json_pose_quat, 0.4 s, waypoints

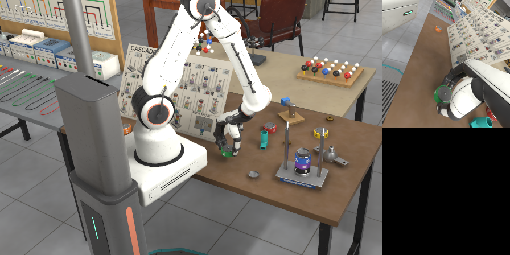R 381 -27 59, -6 -2 -100, 20 98 -3, 48, tips 21 32 177, 34 101 178, 9 101 178, -14 59 82, -30 59 74. Base. Camera -750 -1041 1083, 58 63 -52, 70 -71 -7
{"arm": {"position": [0.381, -0.027, 0.059], "rotation": [0.031, -0.100, -0.994, 0.011], "gripper": 0.048, "thumb": [0.021, 0.032, 0.177], "index": [0.034, 0.101, 0.178], "middle": [0.009, 0.101, 0.178], "ring": [-0.014, 0.059, 0.082], "little": [-0.030, 0.059, 0.074]}, "base": [0.000, 0.000, 0.000]}

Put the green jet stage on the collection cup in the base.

{"arm": {"position": [0.439, -0.096, 0.100], "rotation": [0.035, -0.131, -0.991, 0.010], "gripper": 0.033, "thumb": [0.022, 0.045, 0.174], "index": [0.033, 0.094, 0.177], "middle": [0.009, 0.094, 0.177], "ring": [-0.015, 0.061, 0.079], "little": [-0.030, 0.059, 0.072]}}
